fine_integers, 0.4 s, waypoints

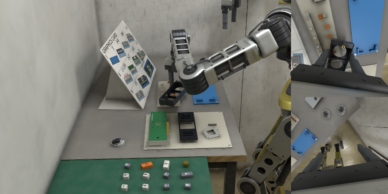R 347 -207 235, 0 0 -100, 0 -100 0, 110. L 420 183 69, 0 0 -100, -100 -7 0, 61. Base. Camera -186 1391 722, 48 -75 -46, -86 -51 -7
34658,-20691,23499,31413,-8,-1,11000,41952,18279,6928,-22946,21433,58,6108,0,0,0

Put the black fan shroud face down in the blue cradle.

34661,-20697,23521,31422,-9,2,11000,40390,6335,6307,-26906,16143,0,5121,-8,0,0
